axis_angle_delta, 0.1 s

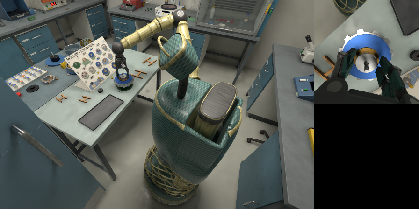R 617 -119 104, 1 1 -100, 70 71 1, 63. Base. Camera -163 536 837, 38 -56 -74, -82 -57 2

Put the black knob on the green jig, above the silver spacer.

position: 0.0 0.0 0.5
base: 0.0 0.0 0.0
